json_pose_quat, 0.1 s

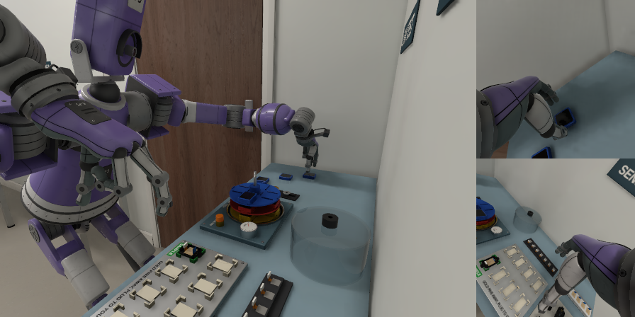R 447 -230 1033, -1 0 -100, 94 35 0, 96, tips 15 -12 123, 24 105 124, 6 106 125, -10 40 67. L 530 527 847, 1 0 -100, 0 -100 0, 55, tips 15 -12 125, 24 -82 126, 7 -82 126, -10 -40 66. Base. Camera 734 -423 1193, -46 83 -31, 88 48 -2
{"right": {"position": [0.447, -0.230, 1.033], "rotation": [0.003, -0.572, -0.820, 0.001], "gripper": 0.096, "thumb": [0.015, -0.012, 0.123], "index": [0.024, 0.105, 0.124], "middle": [0.006, 0.106, 0.125], "ring": [-0.010, 0.040, 0.067]}, "left": {"position": [0.530, 0.527, 0.847], "rotation": [0.000, -1.000, -0.001, -0.003], "gripper": 0.055, "thumb": [0.015, -0.012, 0.125], "index": [0.024, -0.082, 0.126], "middle": [0.007, -0.082, 0.126], "ring": [-0.010, -0.040, 0.066]}, "base": [0.000, 0.000, 0.000]}

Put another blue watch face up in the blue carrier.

{"right": {"index": [0.023, 0.106, 0.124], "ring": [-0.010, 0.040, 0.066]}, "left": {"position": [0.530, 0.527, 0.838], "rotation": [0.000, -1.000, 0.000, -0.003], "gripper": 0.051, "thumb": [0.015, -0.015, 0.125], "index": [0.024, -0.079, 0.126], "middle": [0.007, -0.079, 0.126], "ring": [-0.010, -0.040, 0.065]}}
